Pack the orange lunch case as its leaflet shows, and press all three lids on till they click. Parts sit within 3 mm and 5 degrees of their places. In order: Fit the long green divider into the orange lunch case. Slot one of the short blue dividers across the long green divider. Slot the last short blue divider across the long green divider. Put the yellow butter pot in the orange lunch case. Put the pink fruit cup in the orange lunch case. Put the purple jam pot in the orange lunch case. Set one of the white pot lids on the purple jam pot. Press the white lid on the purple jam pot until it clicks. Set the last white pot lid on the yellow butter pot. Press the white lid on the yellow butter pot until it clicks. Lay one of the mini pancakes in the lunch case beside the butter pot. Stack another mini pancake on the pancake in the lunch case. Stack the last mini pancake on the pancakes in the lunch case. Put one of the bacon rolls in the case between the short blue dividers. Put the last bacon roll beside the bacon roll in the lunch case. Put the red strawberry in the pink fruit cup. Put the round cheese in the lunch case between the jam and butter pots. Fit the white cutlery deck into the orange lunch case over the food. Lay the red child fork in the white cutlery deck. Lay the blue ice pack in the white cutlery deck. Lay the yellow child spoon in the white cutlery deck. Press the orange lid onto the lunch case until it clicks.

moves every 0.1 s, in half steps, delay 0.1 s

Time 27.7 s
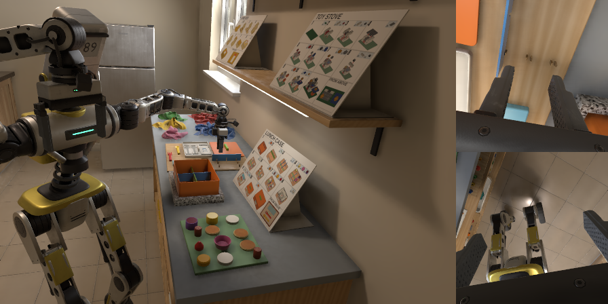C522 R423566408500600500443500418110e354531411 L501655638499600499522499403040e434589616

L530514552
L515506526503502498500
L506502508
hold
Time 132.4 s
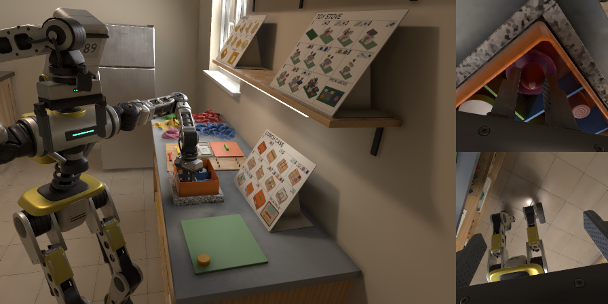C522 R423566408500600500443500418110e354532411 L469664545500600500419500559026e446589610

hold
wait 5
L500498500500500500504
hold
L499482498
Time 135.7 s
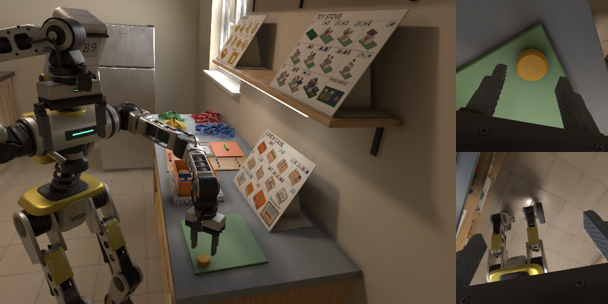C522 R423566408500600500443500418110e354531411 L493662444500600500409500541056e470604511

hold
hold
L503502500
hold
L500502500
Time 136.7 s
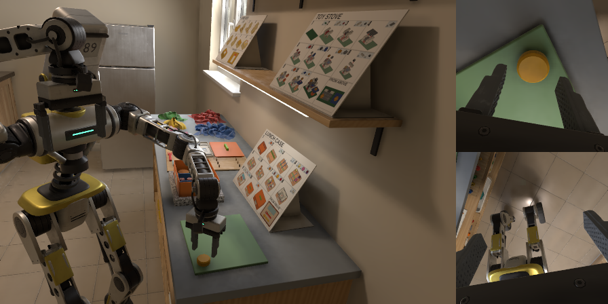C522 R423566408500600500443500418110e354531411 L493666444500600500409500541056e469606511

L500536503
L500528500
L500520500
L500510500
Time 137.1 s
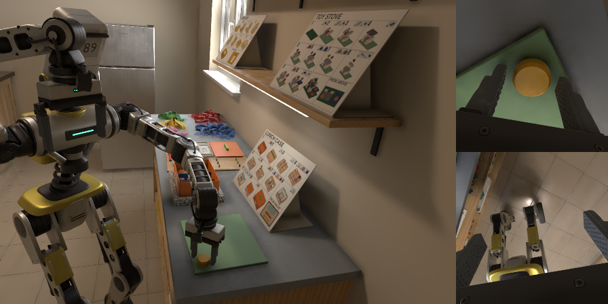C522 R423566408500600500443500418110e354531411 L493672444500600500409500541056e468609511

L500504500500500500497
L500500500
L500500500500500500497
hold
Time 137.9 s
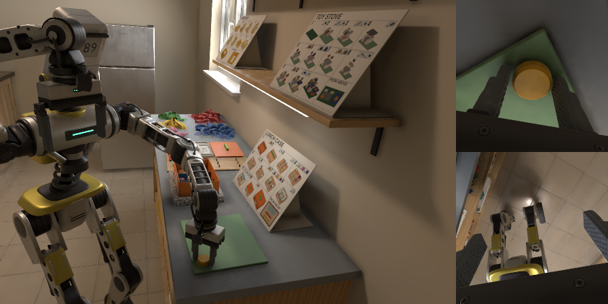C522 R423566408500600500443500418110e354531411 L493673444500600500409500541045e468609511

L500498500500500500497
hold
L500500500500500500497
hold
L500496503
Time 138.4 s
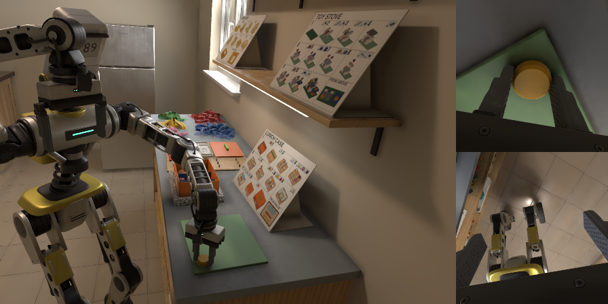C522 R423566408500600500443500418110e354531411 L493672444500600500409500541041e468609511

L499470508
L499444521
L497442555
L494456593
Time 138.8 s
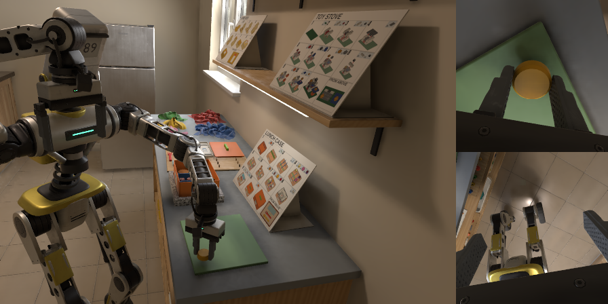C522 R423566408500600500443500418110e354531411 L493665447500600500409500542041e473606519

L494468613
L491476619
L491480619
L491480619
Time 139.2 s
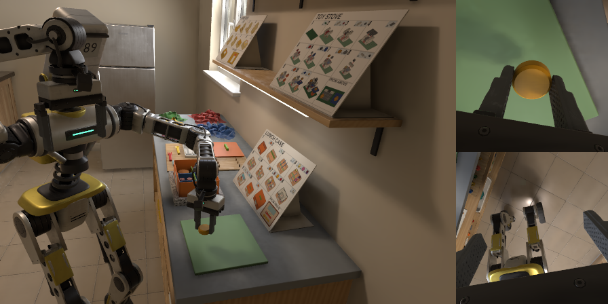C522 R423566408500600500443500418110e354531411 L491658471501600500409501541041e479605546

L492480620
L490480621
L490478621
L492478620
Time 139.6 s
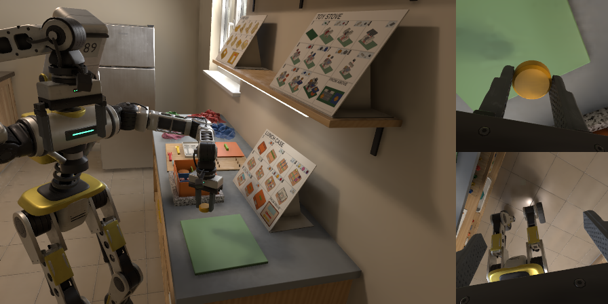C522 R423566408500600500443500418110e354531411 L489653497501600500409501541041e475601571

L492480620
L492480617
L492480617
L492480620
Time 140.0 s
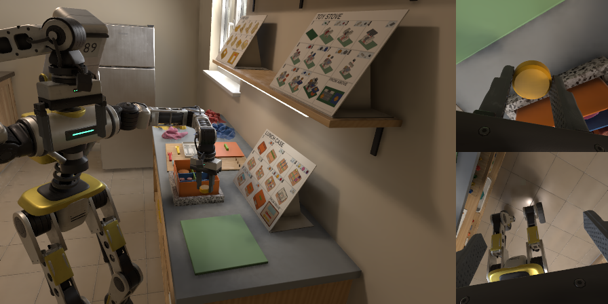C522 R423566408500600500443500418110e354531411 L487649523501600500409501541041e463596594

L492486620
L492490620
L491494619
L493498615e411470551
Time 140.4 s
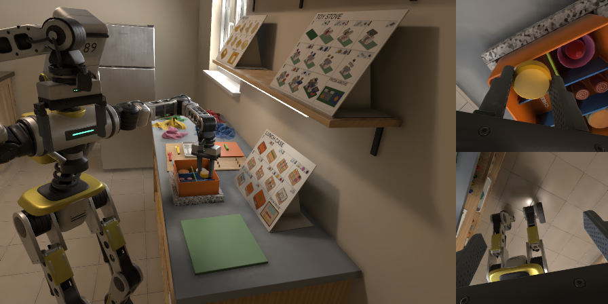C522 R423566408500600500443500418110e354531411 L485646549500600500409500541041e444587611

L494500593e425484538
L496500569e447490523
L498500537e473492511
L500500513
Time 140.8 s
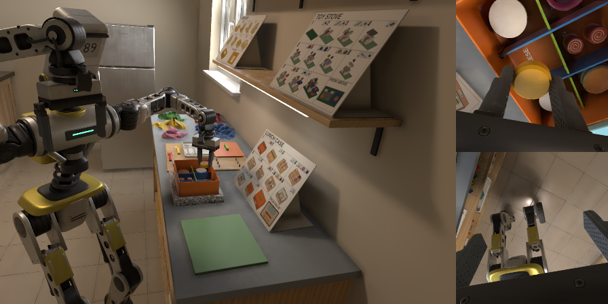C522 R423566408500600500443500418110e354531411 L484645567500600500409500541041e432584617

hold
hold
L498520501
L498540501
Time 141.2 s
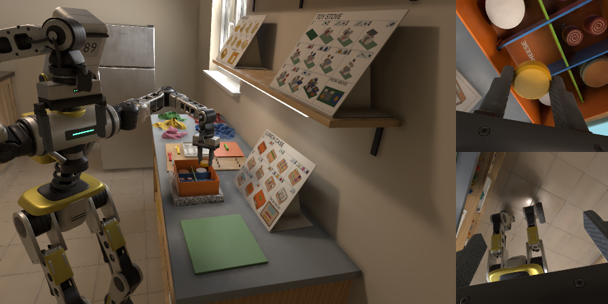C522 R423566408500600500443500418110e354531411 L484646568500600500409500541041e432584617

L500552500
L500556500
L500560500
L500558500
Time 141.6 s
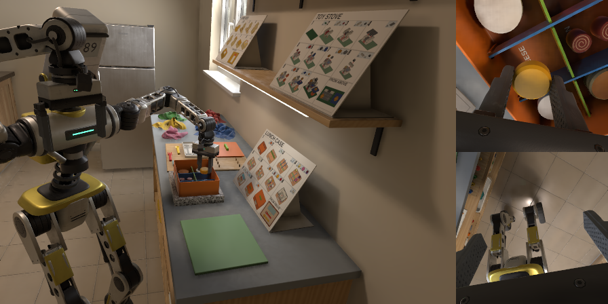C522 R423566408500600500443500418110e354531411 L484658568500600500409500541041e434584616

L500548500
L500536500
L498526501
L498518501
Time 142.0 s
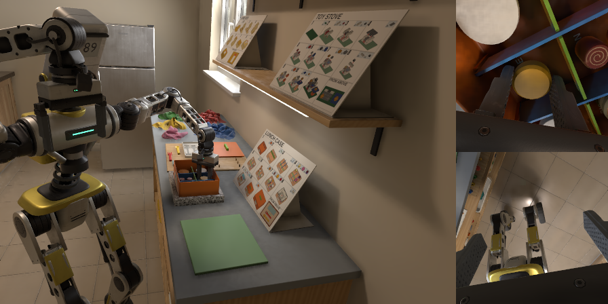C522 R423566408500600500443500418110e354531411 L484667568500600500409500541041e437585615

L500510500
hold
hold
L500502500500500500505
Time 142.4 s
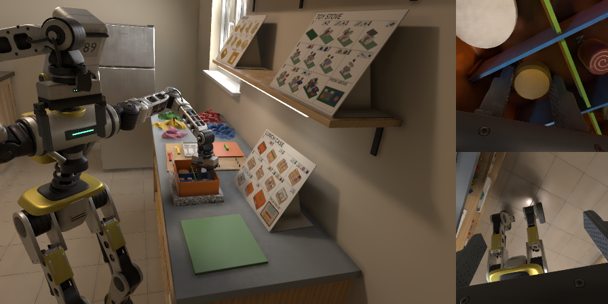C522 R423566408500600500443500418110e354531411 L484669568500600500409500541041e437585615

hold
hold
hold
L500494500
L500470500
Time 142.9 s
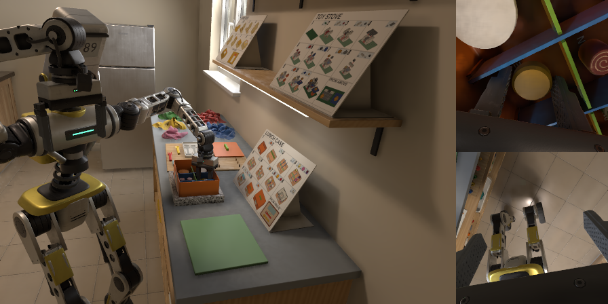C522 R423566408500600500443500418110e354531411 L484669568500600500409500541046e437585615

L500442500
L500422500e475498510
L499416496e481502508
L501420479
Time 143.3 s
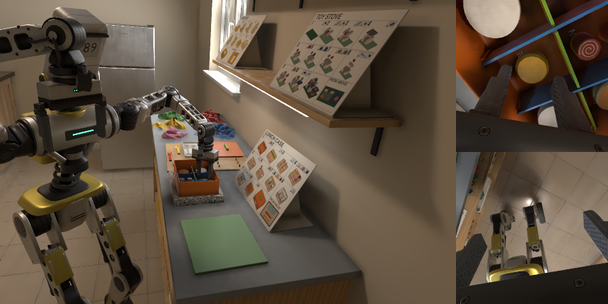C522 R423566408500600500443500418110e354532411 L484656568500600500409500541046e432584617

L502430453
L502458420
L502482392500500500497
L502498379
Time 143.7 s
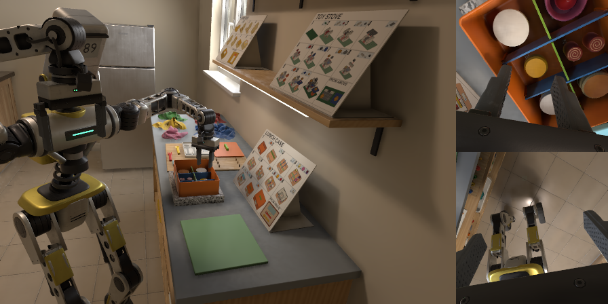C522 R423566408500600500443500418110e354532411 L484644555500600500409500541046e444587611

L503500376
L503498376498500501497
L501498378e586524405
L501498378e575520401
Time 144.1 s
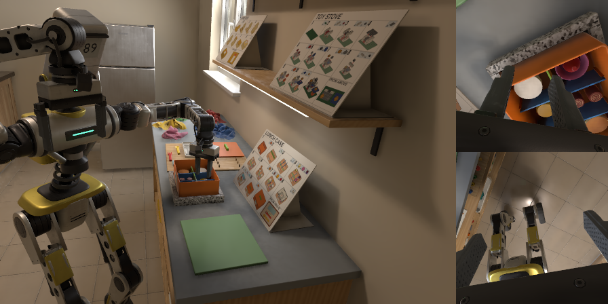C522 R423566408500600500443500418110e354532411 L485643528500600500409500541040e464595594

L503498376
L501500378
L502498379
L501498378
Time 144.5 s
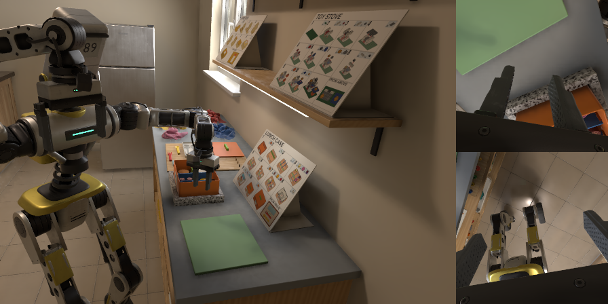C522 R423566408500600500443500418110e354531411 L485643502500600500409500541040e477599569

L501498378
L503498376
L501498378
L502498379
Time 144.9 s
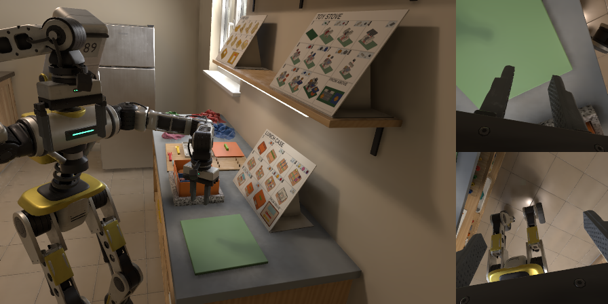C522 R423566408500600500443500418110e354531411 L486642475499600500409499541040e480599543

L503498384
L502498402
L502498428
L502500463
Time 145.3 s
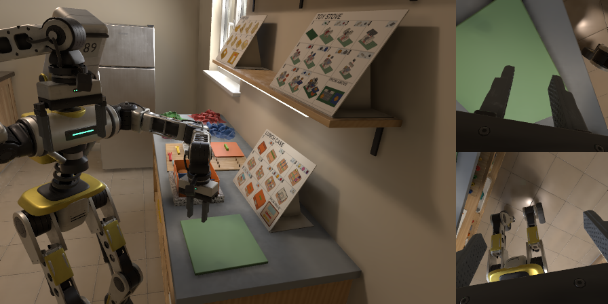C522 R423566408500600500443500418110e354531411 L486642452499600501409499541040e475597521

L501500489
hold
hold
hold
B496500495
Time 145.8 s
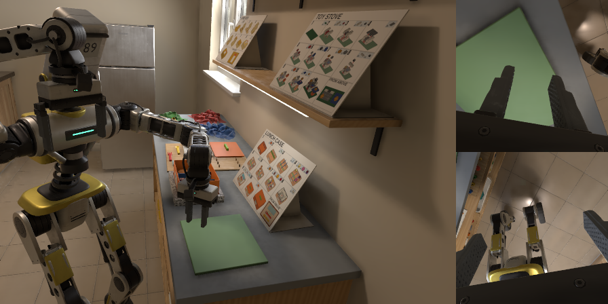C522 R423566408500600500443500418110e354531411 L486642449500600500409500541040e475597520

B490500485
B483500474
L497498500 B477501464
R497500500 B471501455
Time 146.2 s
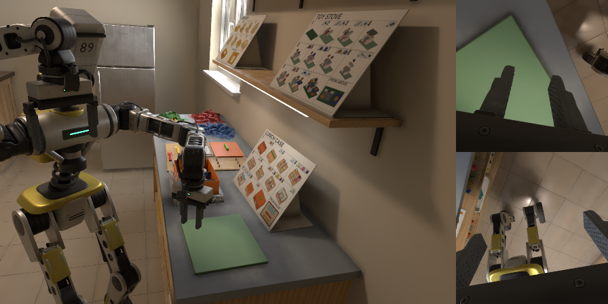C522 R413566408500600500439500421110e342531416 L479642446500600500411500546040e470597516

B465502447
R496498501 L497498500 B460502439
L497498500 B456503432
B453503427
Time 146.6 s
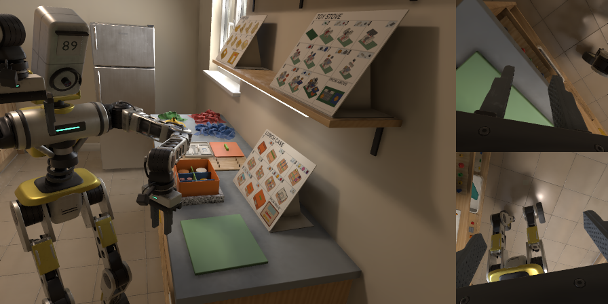C522 R383566411500600500427500432110e312531432 L454642437500600500421500561040e457597507

R500500500 B451503424
L500500500 B449504421
B449504420
B449504421
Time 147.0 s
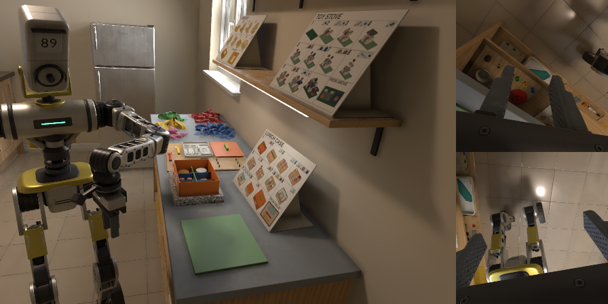C522 R343566423500600500413500451110e279532461 L419642432500600500437500577040e437597500

B450504423
R500500500 B452503426
B456503431
B460503437
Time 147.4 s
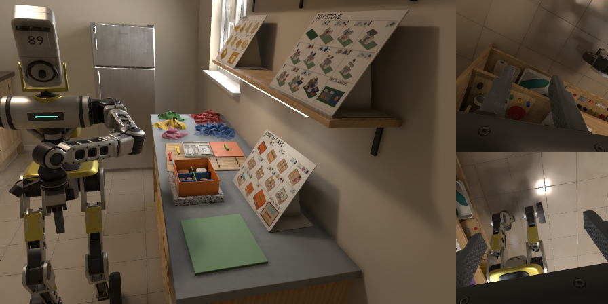C522 R308566445500600500404500472110e255532495 L383642436500600500456500590040e417597497

B464502444
R504500499 B469501452
B475501461
L502500499 B482501471
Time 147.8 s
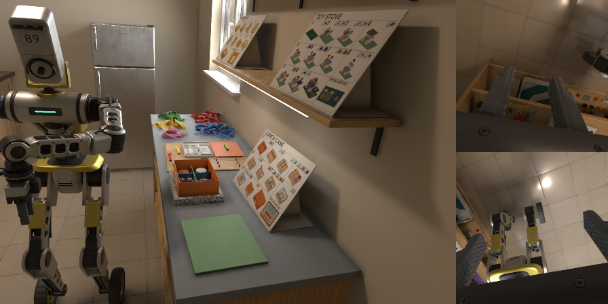C522 R287566464500600500401500488110e243532520 L360642443500600500471500596040e404597498

L504502499 B489500482
B495500493
R503502498 L502502499 B494500503
R503500498 B487500511
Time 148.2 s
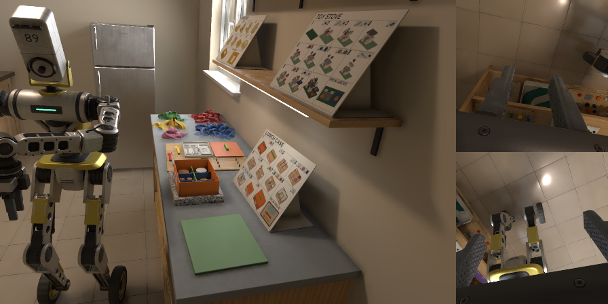C522 R282566470500600500400500493110e242532526 L354642446500600500476500597040e402597500

B475499520
B464499528
R501498504 L501496504 B455498535
L502498503 B448498541
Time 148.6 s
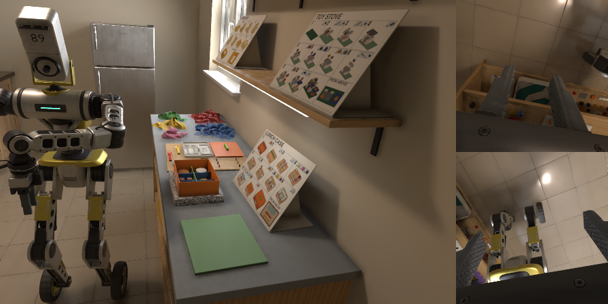C522 R288566479500600500401500486110e245532533 L362642460500600500469500595040e407597520

B441498546
B437497549
B434497552
L500500500 B433497553
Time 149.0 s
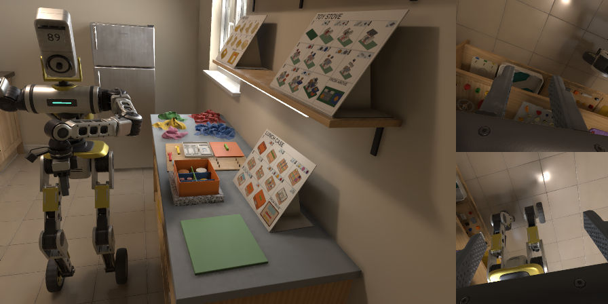C522 R300566501500600500404500472110e248531549 L375642493500600500456500590040e411597560

B433497553
B436497551
B440497548
B446497543
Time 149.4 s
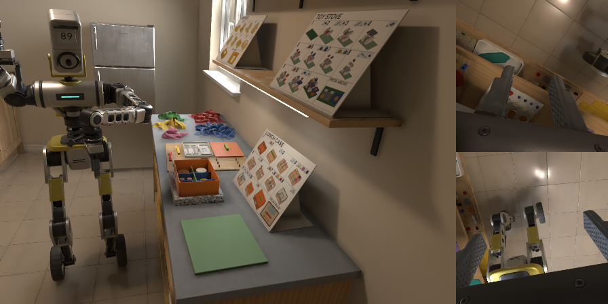C522 R308566526500600500410500457110e250531565 L383642530500600500442500582040e409597602

B453498537
B462499530
B471499523
L499502496 B482500515
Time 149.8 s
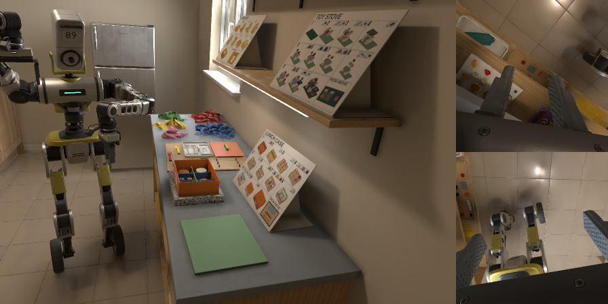C522 R311566544500600500415500448110e249531576 L385642556500600500434500575040e404597627

R498502497 B493500507
B506500508
B519500520
R505502496 B533501536
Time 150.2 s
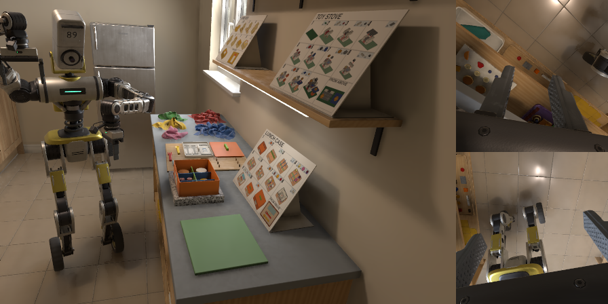C522 R313566546500600500416500445110e252532573 L388642560500600500432500573040e405597629

R509502498 L504502499 B545502550
L504502499 B553503559
L503502500 B558504565
B560504567
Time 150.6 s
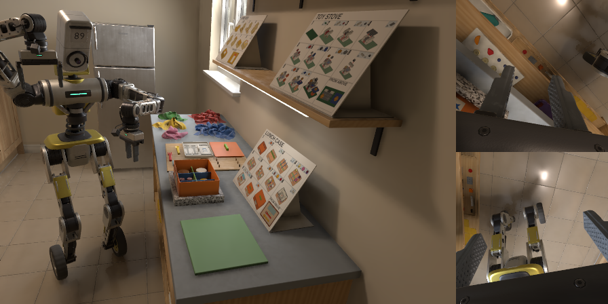C522 R344566533500600500426500433110e282532549 L415642559500600500421500561040e423597631

L501500502 B558504565
B552503558
B543502548
B531501535
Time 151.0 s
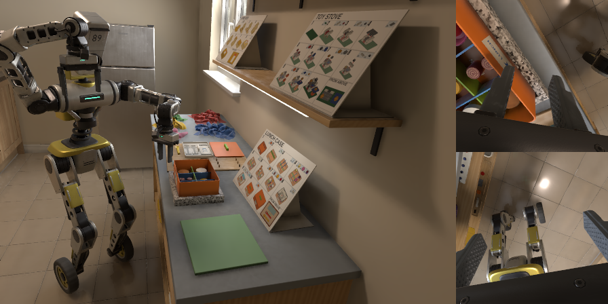C522 R382566525500600500440500420110e316532530 L447642564500600500411500546040e440597636

R496498501 L497498500 B517501520
hold
R493498501 L494498499
hold
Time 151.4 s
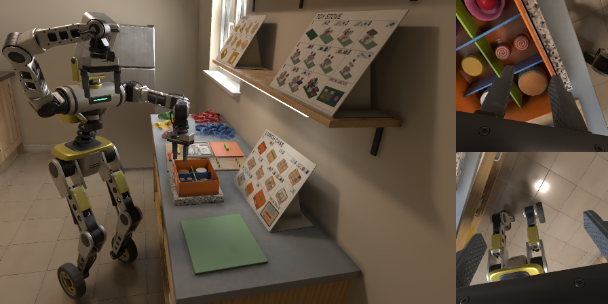C522 R393566525500600500444500417110e323532527 L456642567500600500409500541040e444597637

hold
hold
hold
hold
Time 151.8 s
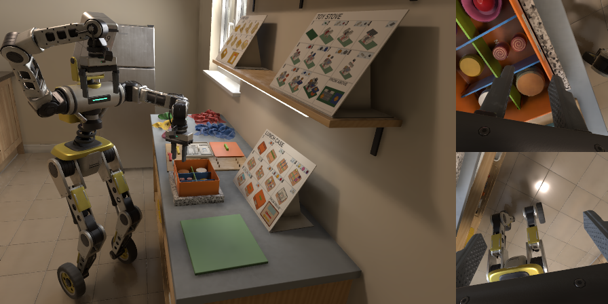C522 R392566525500600500444500417110e323532527 L455642566500600500409500541040e443597637

L503504530500496500500
L506510564500490500500
L511514593500484500500
L512516607500482500500
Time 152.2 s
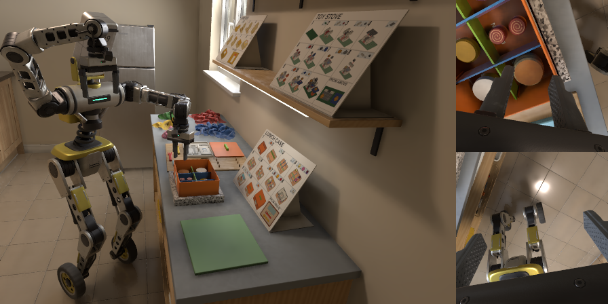C522 R392566525500600500444500417110e323532527 L456644578500600500406500535040e447599649

L513516614500482500500
L512516617501482502500
L514516616501482502500
L513516614501480502500
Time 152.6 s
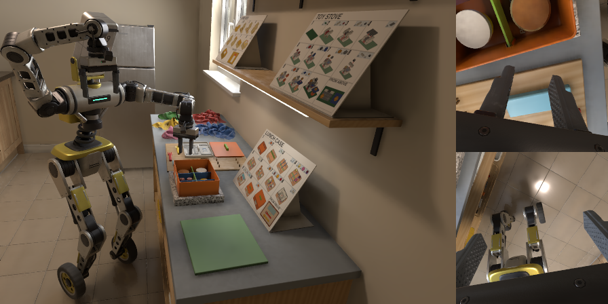C522 R392566525500600500444500417110e323532527 L459647603500600500402501522040e447601674

L511516615501480502500
L514516616500482500500
L514516616500482500500
L513518614501482502500
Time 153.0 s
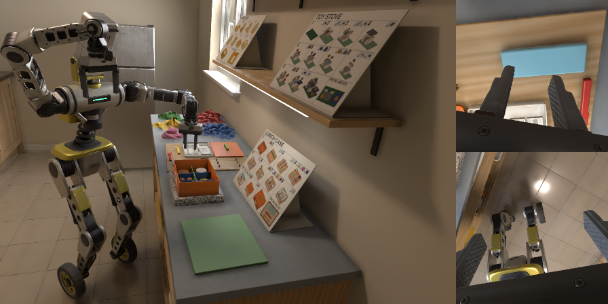C522 R392566525500600500444500417110e323532527 L462651628500600499400501507040e440600697

L513518614501482502500
L513516614500482500500
L513516614500482500500
L513516614500482500500
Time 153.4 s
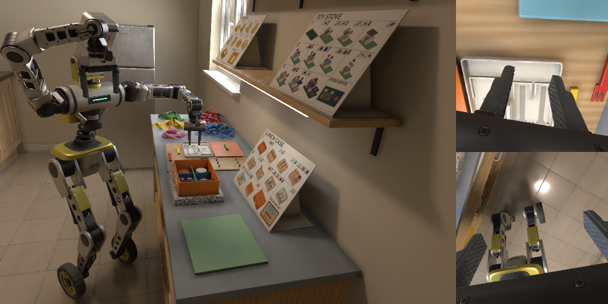C522 R392566525500600500444500417110e323532527 L464654653500600499400500494040e428595716

L513516614500480500500
L512516610503482500500
L510512591503486500500
L507508565500490500500
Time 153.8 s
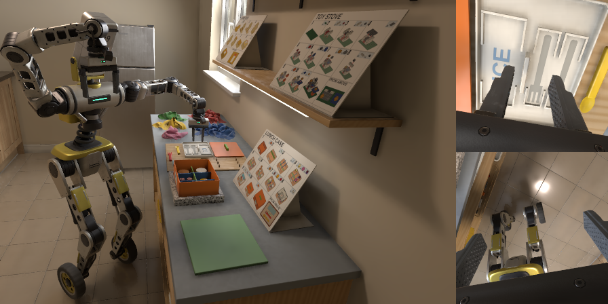C522 R392566525500600500444500417110e323532527 L467658676500600500402500481040e416589725

L504504535500494500500
hold
hold
hold
hold
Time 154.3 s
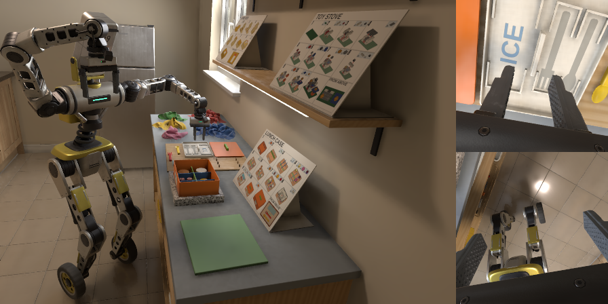C522 R392566525500600500444500417110e323532527 L467658681500600500402500478040e414587727

hold
hold
L499500498
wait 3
L499522493500500500492
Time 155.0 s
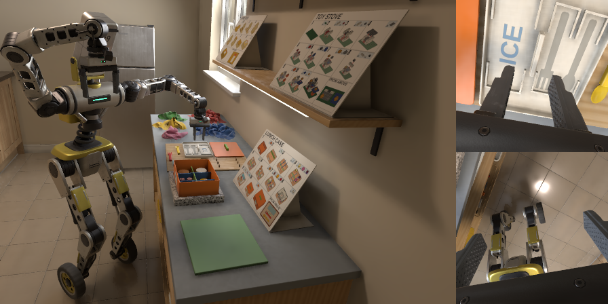C522 R392566525500600500444500417110e323532527 L467658681500600500402500478040e414587727

L500542487
L499552486500502500496
L499550486
L499540493
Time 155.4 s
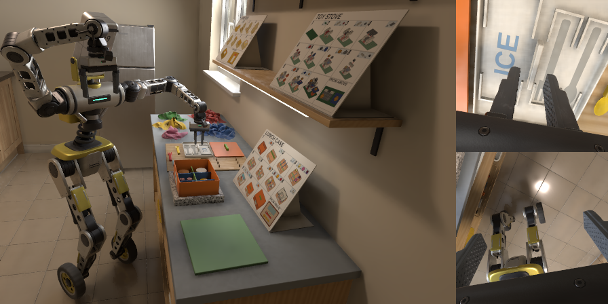C522 R392566525500600500444500417110e323532527 L467667678500600500402500479028e417590724

L500526497
L500512500
L500504500500500500492
hold
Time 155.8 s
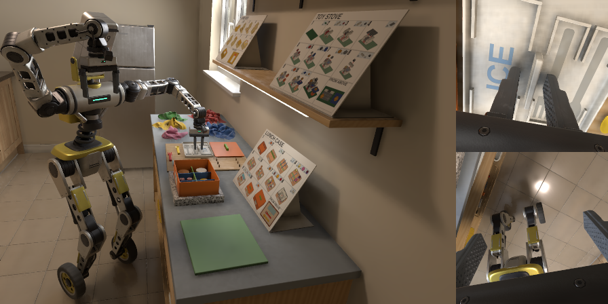C522 R392566525500600500444500417110e323532527 L467672677500600500402500479020e418591724

L500500500500500500492
hold
L500500500500500500495
hold
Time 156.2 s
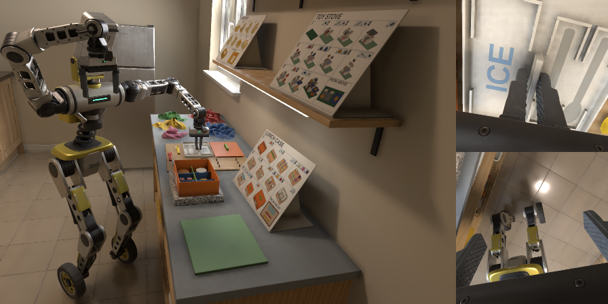C522 R392566525500600500444500417110e323532527 L467672677500600500402500479006e418591724

L500500500500500500497
hold
L499494498
L499468493
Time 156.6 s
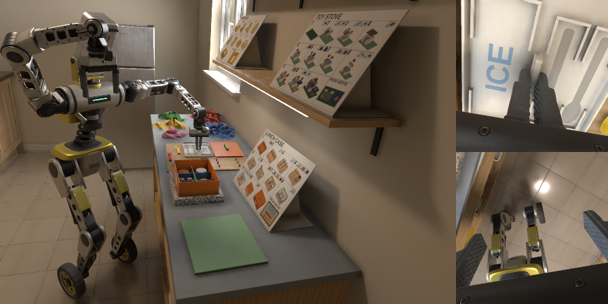C522 R392566525500600500444500417110e323532527 L467672677500600500402500479007e418591724

L501440479
L504434444
L507444408500498500500
L510454389
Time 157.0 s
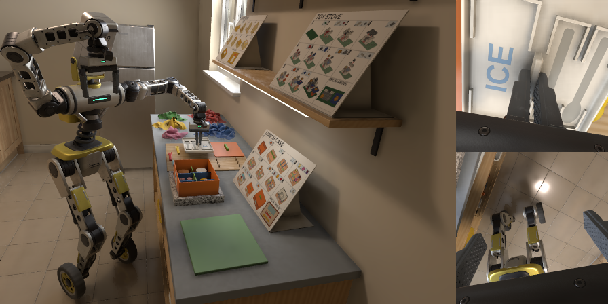C522 R392566525500600500444500417110e323532527 L467660669500600500402500479007e422593721

L509460384500498500500e565526434
L508464383
L508464383500498500500
L508464383
